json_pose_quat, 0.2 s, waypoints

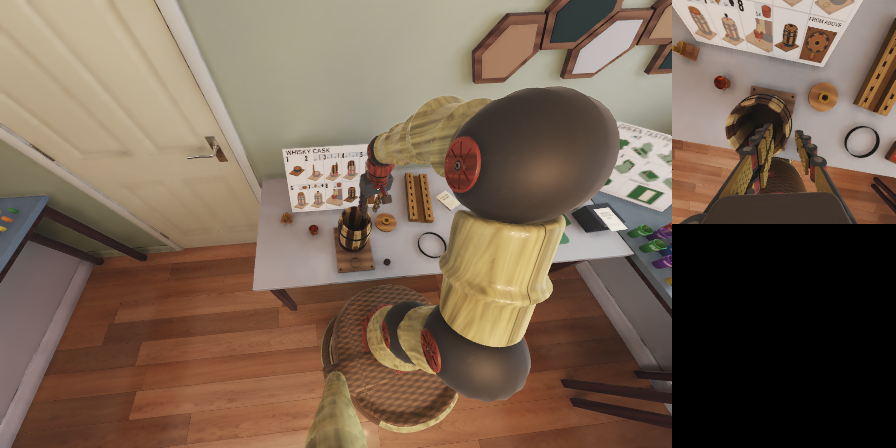R 447 -66 253, 0 0 -100, 6 -100 0, 35. Base. Camera 39 172 942, 48 -13 -87, -26 -97 0
{"arm": {"position": [0.447, -0.066, 0.253], "rotation": [0.002, -1.000, -0.030, -0.001], "gripper": 0.035}, "base": [0.000, 0.000, 0.000]}

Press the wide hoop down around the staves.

{"arm": {"position": [0.447, -0.069, 0.228], "rotation": [-0.003, -1.000, -0.030, -0.001]}}
